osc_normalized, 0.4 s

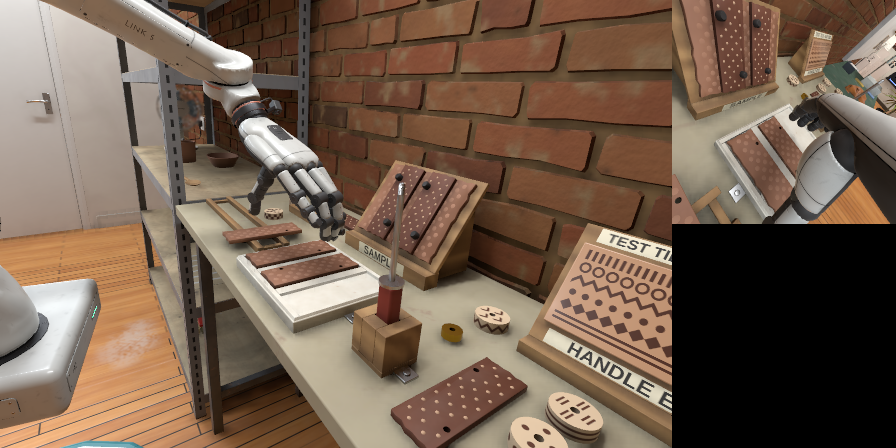R 551 17 91, 0 -1 -100, 57 -82 1, 136, tips 22 -32 165, 30 165 166, 6 166 167, -18 167 162, -40 163 134. Base. Camera 362 -615 324, 38 86 -34, 92 -39 5

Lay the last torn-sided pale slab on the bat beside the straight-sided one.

[-0.021, 0.125, -0.001, -0.002, 0.005, -0.442, -1.00, 0.000, 0.000, 0.000, 0.000, 0.000, 0.000, 0.000, 0.000, 0.000, 0.000, 0.000, 0.000, 0.000, 0.000, 0.000, 0.000, 0.000, 0.000]
